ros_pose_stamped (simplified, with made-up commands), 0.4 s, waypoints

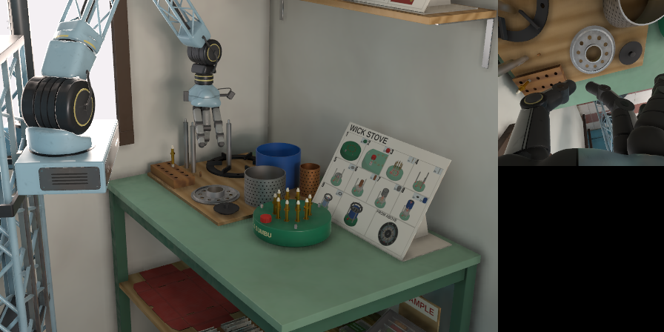R 411 508 998, -3 -7 -100, 19 -98 6, 17, tips 0 -21 176, 30 125 157, 0 19 178, -30 124 157. Base. Camera 386 -1726 1717, 7 94 -34, 100 -8 1
pose: {position: {x: 0.4114, y: 0.5083, z: 0.9978}, orientation: {x: 0.995, y: 0.094, z: -0.021, w: 0.031}}
gripper: {position: 0.0167}
thumb: {thumb_x: 0.0000, thumb_y: -0.0212, thumb_z: 0.1758}
index: {index_x: 0.0303, index_y: 0.1246, index_z: 0.1568}
middle: {middle_x: 0.0000, middle_y: 0.0188, middle_z: 0.1777}
ring: {ring_x: -0.0303, ring_y: 0.1245, ring_z: 0.1570}
base: {forward: 0.0000, left: 0.0000, turn_left: 0.000}

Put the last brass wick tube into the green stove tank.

pose: {position: {x: 0.3238, y: 0.6439, z: 0.9913}, orientation: {x: 0.955, y: 0.295, z: 0.006, w: 0.028}}
gripper: {position: 0.0173}
thumb: {thumb_x: 0.0000, thumb_y: -0.0210, thumb_z: 0.1759}
index: {index_x: 0.0303, index_y: 0.1246, index_z: 0.1572}
middle: {middle_x: 0.0000, middle_y: 0.0183, middle_z: 0.1778}
